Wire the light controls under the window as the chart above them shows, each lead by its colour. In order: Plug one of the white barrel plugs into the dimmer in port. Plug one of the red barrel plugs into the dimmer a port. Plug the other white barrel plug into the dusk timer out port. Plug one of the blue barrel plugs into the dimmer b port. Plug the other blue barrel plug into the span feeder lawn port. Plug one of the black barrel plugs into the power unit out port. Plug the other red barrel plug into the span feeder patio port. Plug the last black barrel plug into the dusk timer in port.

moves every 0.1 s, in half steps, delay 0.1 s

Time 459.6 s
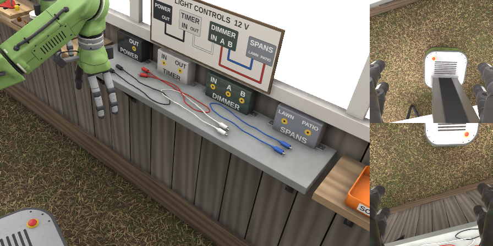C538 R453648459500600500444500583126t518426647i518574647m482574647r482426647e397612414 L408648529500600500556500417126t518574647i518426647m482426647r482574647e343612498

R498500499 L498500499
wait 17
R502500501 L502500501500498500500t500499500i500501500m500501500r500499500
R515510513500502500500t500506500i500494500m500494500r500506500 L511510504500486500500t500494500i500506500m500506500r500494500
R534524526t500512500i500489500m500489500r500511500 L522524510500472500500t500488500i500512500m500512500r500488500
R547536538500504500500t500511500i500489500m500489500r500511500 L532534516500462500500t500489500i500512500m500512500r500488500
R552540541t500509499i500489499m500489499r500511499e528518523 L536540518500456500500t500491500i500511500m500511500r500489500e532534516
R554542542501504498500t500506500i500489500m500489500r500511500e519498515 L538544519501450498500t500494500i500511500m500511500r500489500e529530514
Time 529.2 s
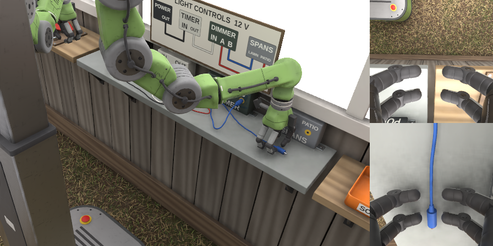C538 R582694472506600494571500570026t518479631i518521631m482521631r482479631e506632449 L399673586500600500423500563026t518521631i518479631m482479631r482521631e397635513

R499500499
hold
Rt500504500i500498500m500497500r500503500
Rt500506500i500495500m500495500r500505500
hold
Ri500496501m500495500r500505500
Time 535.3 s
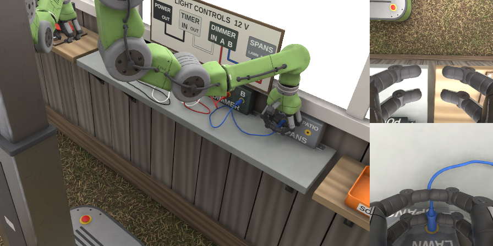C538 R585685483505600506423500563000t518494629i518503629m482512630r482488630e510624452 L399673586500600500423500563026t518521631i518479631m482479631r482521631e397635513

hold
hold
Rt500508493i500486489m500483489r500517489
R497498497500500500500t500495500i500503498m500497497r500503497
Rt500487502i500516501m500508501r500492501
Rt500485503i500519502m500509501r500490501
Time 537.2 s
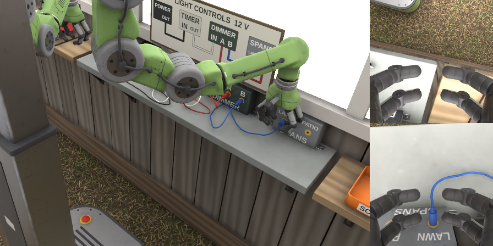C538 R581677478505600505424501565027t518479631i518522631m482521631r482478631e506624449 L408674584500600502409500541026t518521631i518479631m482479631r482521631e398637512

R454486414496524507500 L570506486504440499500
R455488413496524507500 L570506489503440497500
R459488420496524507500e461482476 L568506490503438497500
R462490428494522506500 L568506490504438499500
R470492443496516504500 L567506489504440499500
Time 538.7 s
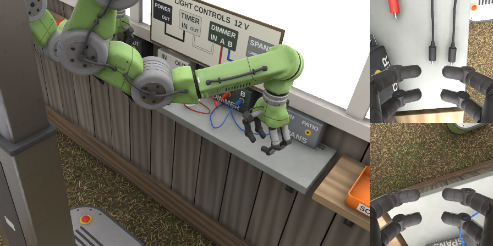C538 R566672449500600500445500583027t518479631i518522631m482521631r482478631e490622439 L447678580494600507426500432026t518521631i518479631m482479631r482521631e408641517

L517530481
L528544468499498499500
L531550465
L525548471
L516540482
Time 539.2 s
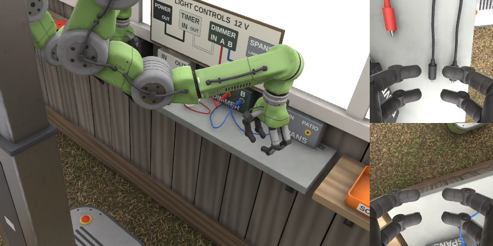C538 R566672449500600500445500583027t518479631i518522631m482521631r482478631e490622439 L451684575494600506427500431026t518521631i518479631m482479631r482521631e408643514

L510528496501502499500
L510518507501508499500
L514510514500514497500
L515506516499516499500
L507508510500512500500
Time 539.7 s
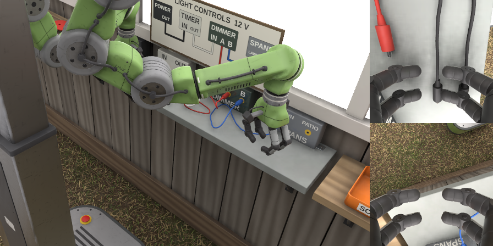C538 R566672449500600500445500583027t518479631i518522631m482521631r482478631e490622439 L456693574495600506424500435026t518521631i518479631m482479631r482521631e408643513

L499512501
L496510496
hold
hold
hold
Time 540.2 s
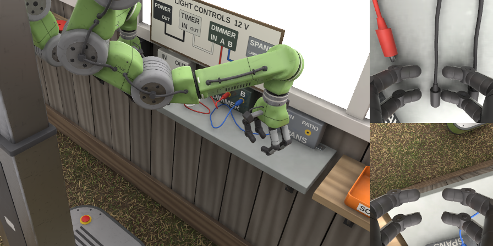C538 R566672449500600500445500583027t518479631i518522631m482521631r482478631e490622439 L457695575495600507421500439025t518521631i518479631m482479631r482521631e409643514

Lt500501500
Lt500496500i500503500m500503500r500497500
Lt500494500i500505500m500505500r500495500
Lt500495500m500505500r500495500
Lt500497500i500505500m500505499r500495499
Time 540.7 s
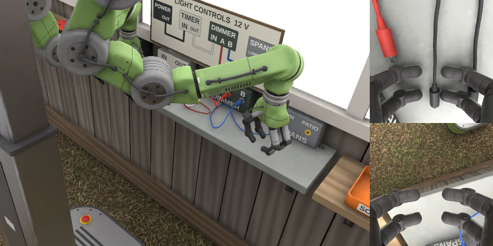C538 R566672449500600500445500583027t518479631i518522631m482521631r482478631e490622439 L457695575495600507421500439020t518518630i518481630m482481631r482519631e409643514

Li500505501m500505500r500495500
Lt500498500m500505500r500495500
Lt500497500i500505500m500505500r500495500
Lt500497500i500505500m500500499r500500499
Lt500496500i500505500m500499499
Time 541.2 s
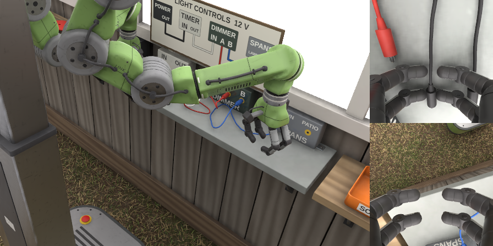C538 R566672449500600500445500583027t518479631i518522631m482521631r482478631e490622439 L457695575495600507421500439010t518514630i518488631m482487631r482514631e409643514

Lt500496500i500505500
Lt500496500i500505500
Lt500496500i500505500
Lt500496500i500505500
Li500503499
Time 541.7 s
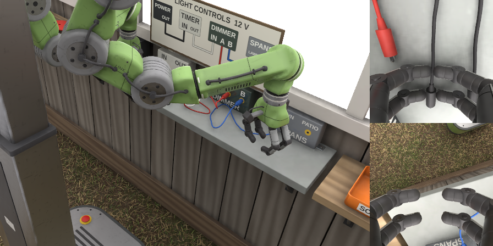C538 R566672449500600500445500583027t518479631i518522631m482521631r482478631e490622439 L457695575495600507421500439000t518509631i518493631m482486631r482514630e409643514

Lt500494496i500510494m500510496r500491496
Lt500488491i500519486m500519489r500481489
L497500500t500483486i500526478m500525482r500475483
L493480496500504500500t500484487i500525479m500524483
L489460491501512499500t500484488i500524481
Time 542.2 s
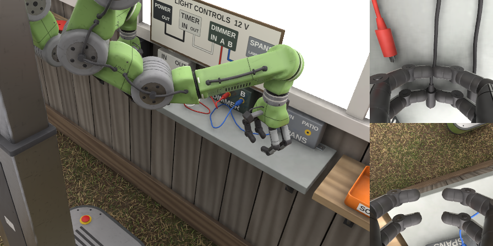C538 R566672449500600500445500583027t518479631i518522631m482521631r482478631e490622439 L457695575495600506421500439000t518508630i518495630m482487630r482513630e409643514

L486450497501530499500
L484452501500548500500
L486468505499558501500i500524481
L486486508500562503500
L484496510501564501500
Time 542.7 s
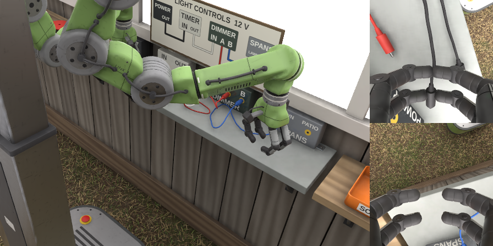C538 R566672449500600500445500583027t518479631i518522631m482521631r482478631e490622439 L454685575498600508406501466000t519507630i518495630m482487630r482512630e407643513

L483498508500562500500
L481500507500562500500
L481500507500562500500
L481500507500562500500
L481500509500562500500
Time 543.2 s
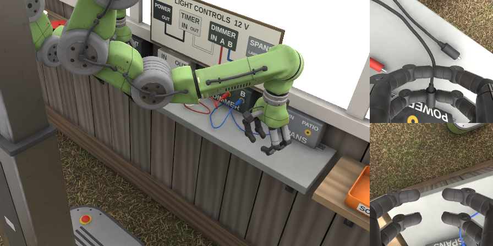C538 R566672449500600500445500583027t518479631i518522631m482521631r482478631e490622439 L451684577502600508401500515000t519507630i518495630m482487630r482512630e405643512

L490500515500558500500
L498498524501548501500
L509498530503530500500
L518498530501514499500
L512500519
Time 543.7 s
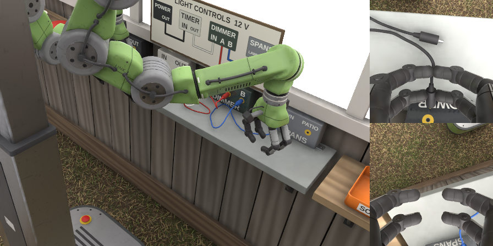C538 R566672449500600500445500583027t518479631i518522631m482521631r482478631e490622439 L449684582505600507421500561000t518507630i518495630m482487630r482512630e406642515

hold
L499498499
hold
hold
hold
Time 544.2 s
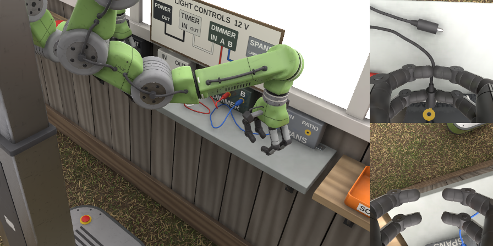C538 R566672449500600500445500583027t518479631i518522631m482521631r482478631e490622439 L451685584506600507422500563000t518507630i518495630m482487630r482512630e407642517

hold
L508498509499500501500
L517498517497502503500
L518498519
L512500516
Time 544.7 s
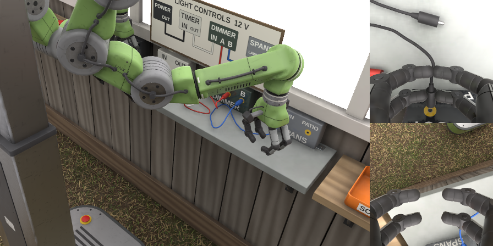C538 R566672449500600500445500583027t518479631i518522631m482521631r482478631e490622439 L453684587505600505423500563000t518507630i518495630m482487630r482512630e409641520

L510498513
L511496514
L514496517
L514496520i500525480
L511496517m500524483
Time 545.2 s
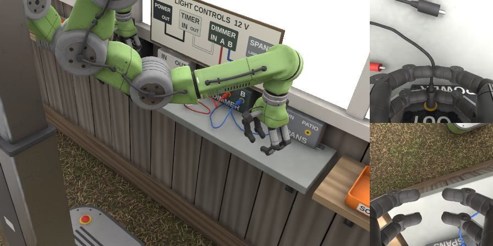C538 R566672448500600501445500583027t518479631i518522631m482521631r482478631e490622439 L455685589505600505423500563000t518507630i518495630m482488630r482512630e411640523

L508496514
L505496509
R501500504 L501498504
L499498501
L496498498
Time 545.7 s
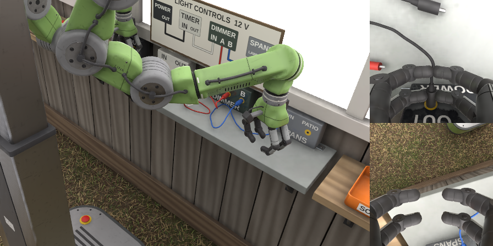C538 R566672449500600500445500583027t518479631i518522631m482521631r482478631e490622439 L455685589505600505423500563000t518507630i518495630m482488630r482512630e412640523

hold
hold
hold
Lt500486489i500522483m500522485r500478485
Lt500497495i500508492m500511493r500489493
Lt500509500i500491499m500497499r500503499
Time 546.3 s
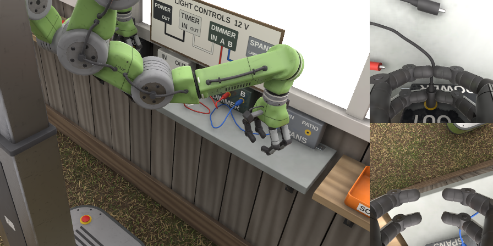C538 R566672449500600500445500583027t518479631i518522631m482521631r482478631e490622439 L455685589505600505423500563000t518508630i518495630m482488630r482512630e411640523

Lt500513502i500484501m500491501r500509501
Lt500514502i500482501m500490501r500510501
Lt500508501i500488502
L499500499t500502500i500496501m500497501r500503501
hold
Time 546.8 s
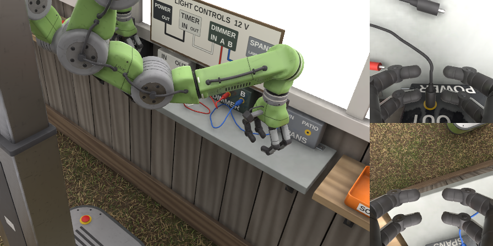C538 R566672449500600500445500583027t518479631i518522631m482521631r482478631e490622439 L455684589505600506423500563028t518522631i518478631m482478630r482522630e411640523

Lt500499500i500501500m500501500r500499500
hold
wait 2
R484500518 L496482496
R468500542500498497500 L488466490
R448500567500494497500 L465458481500500500500
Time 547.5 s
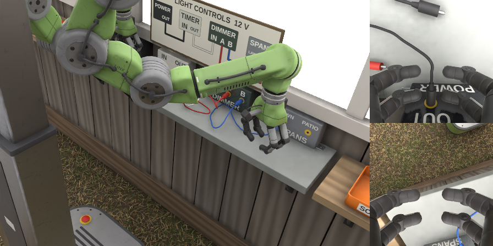C538 R564672451500600500445500583027t518479631i518522631m482521631r482478631e490623440 L455682588505600506423500563027t518521631i518479631m482479631r482521631e411640522

R434502582501494499500 L438462476499500501500
R429502590501494499500 L413472484497500503500
R430502592503494497500 L397484493496500504500
R431502593504492499500 L390490500496500504500
R431502593503492500500 L390492503496500504500
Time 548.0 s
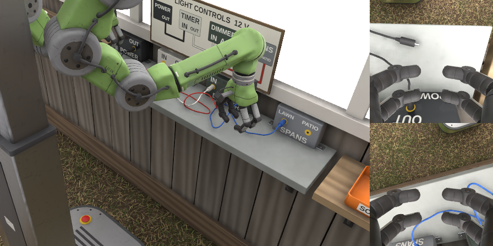C538 R548673473503600501440501580027t518479631i518522631m482521631r482478631e479625440 L436675585504600504423500563027t518521631i518479631m482479631r482521631e405640517

R431504593503494500500 L390492503496500504500
R431502593504494499500 L388492502496500504500
R430502592504494499500 L392492500497500506500
R430502592504494499500 L402492499497500506500
R431502593503494500500 L424494498
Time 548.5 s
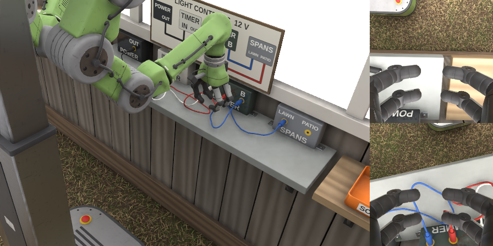C538 R532674495505600502436501577027t518479631i518522631m482521631r482478631e476628441 L411673586502600502423500563027t518521631i518479631m482479631r482521631e399638514

R431502593503492500500e511500531 L445496500
R431502593506492500500e509498536 L472498499
R431502593506494500500 L489498500
R431502593504494499500 L497498497499500501500
R430502592504494499500
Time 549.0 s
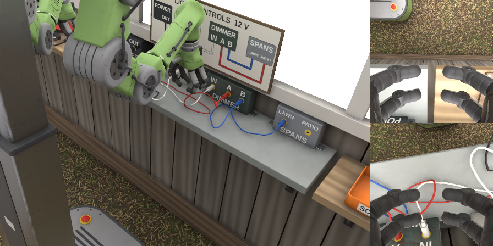C538 R513675522506600504431501573027t518479631i518522631m482521631r482478631e478628449 L399672586500600500423500563027t518521631i518479631m482479631r482521631e397637513

R429502590503492500500
R429500590503492500500
R427500592504494499500
R429502590506494500500
R429500590506494500500
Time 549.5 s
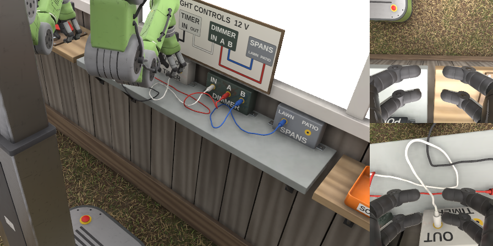C538 R497675543507600505427502569027t518479631i518522631m482521631r482478631e478628465 L399672586500600500423500563027t518521631i518479631m482479631r482521631e397636514

R431500590506492500500
R437500590504492499500
R446500585
R459498570503496500500
R471498547504496502500
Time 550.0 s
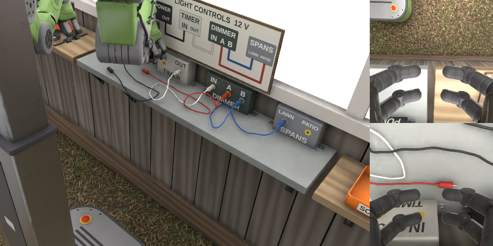C538 R480676566508599507424502565027t518479631i518522631m482521631r482478631e474622485 L398672586500600500423500563027t518521631i518479631m482479631r482521631e397636514

R485496525
L502498496
hold
hold
hold
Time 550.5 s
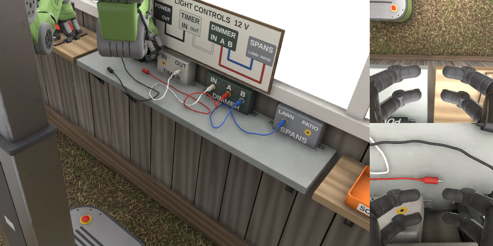C538 R476676573508599509423500563027t518479631i518522631m482521631r482478631e472619490 L399672586500600500423500563027t518521631i518479631m482479631r482521631e397636513

hold
R501500499
R503500497
hold
hold
hold
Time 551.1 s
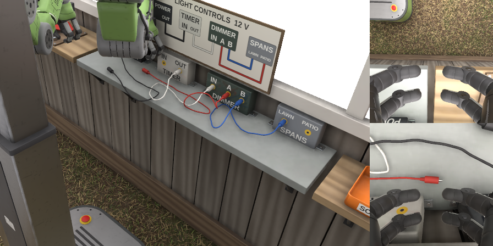C538 R476676573508599509423500563027t518479631i518522631m482521631r482478631e472619490 L399672586500600500423500563027t518521631i518479631m482479631r482521631e397636514

R496514493501504499500
R493532490501510499500
R492550488500514500500
R493556490500516500500
R495554491500512500500
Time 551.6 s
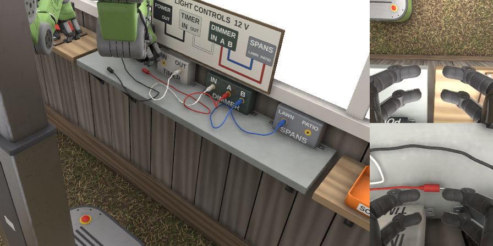C538 R475684572509599508427501569027t518479631i518522631m482521631r482478631e472621489 L399672586500600500423500563027t518521631i518479631m482479631r482521631e397636514

R496544496503506500500
R500532497503502500500
R497526494
R492514486
R482504476
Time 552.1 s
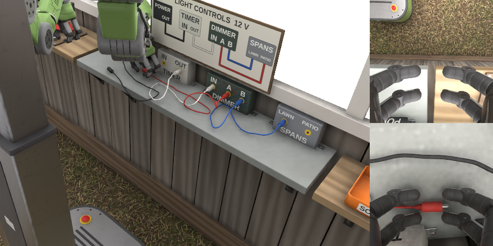C538 R474694571509599508431500572027t518479631i518522631m482521631r482478631e471624489 L399672586500600500423500563027t518521631i518479631m482479631r482521631e397636514

R477498467
R475498465
R477500467
R481496474
R492482488
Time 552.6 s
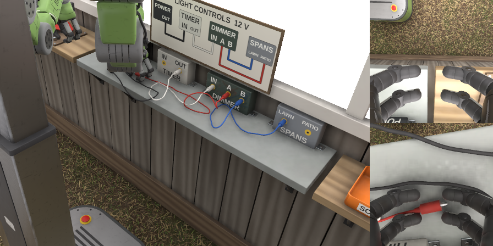C538 R468694564509599509431500572027t518479631i518522631m482521631r482479631e469628481 L399672586500600500423500563027t518521631i518479631m482479631r482521631e397636514

R501466501500496500500
R504462502499478501500
R501466499499458501500
R499474496497444500500
R497480497499438499500
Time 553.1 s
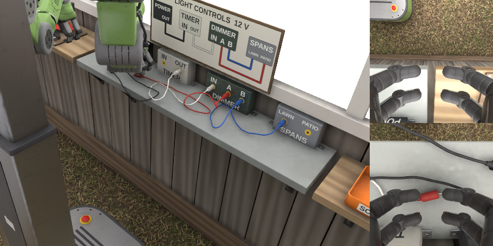C538 R468688563507599510421500561027t518479631i518522631m482521631r482479631e470627480 L399672586500600500423500563027t518521631i518479631m482479631r482521631e397636514

R497484497500436500500
R499486499499436501500
R499486499497436500500
R499484501497434500500
R497484503499434499500
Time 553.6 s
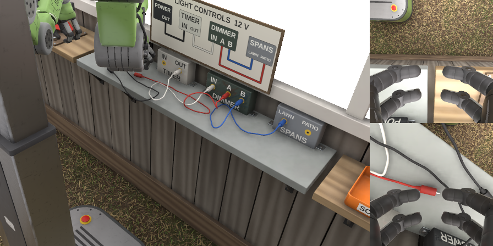C538 R467683563501599511400500509027t518479631i518522631m482521631r482479631e471626479 L399672586500600500423500563027t518521631i518479631m482479631r482521631e397636514

R498484504500436500500
R498486504499436499500
R497484506499436499500
R497486506499438499500
R497486506499444501500
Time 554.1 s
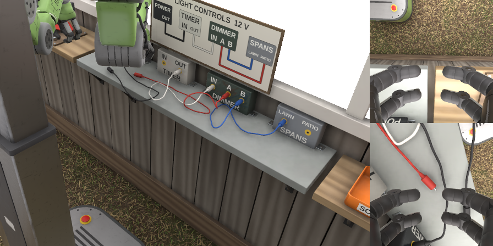C538 R466679565496600508415501448027t518479631i518522631m482521631r482479631e471623482 L399672586500600500423500563027t518521631i518479631m482479631r482521631e397636514

R498488504500456500500
R497492503500470500500
R499496501500484500500
R500498497500494500500
hold
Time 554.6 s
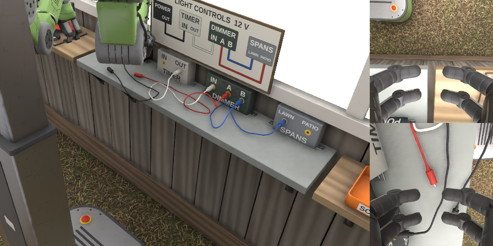C538 R466678567493600506434500425027t518479631i518522631m482521631r482479631e472620485 L399672586500600500423500563027t518521631i518479631m482479631r482521631e397636514

R500498497
R503500497500498500500
R512512492500490500500
R522528485500478500500
R532544478500466500500
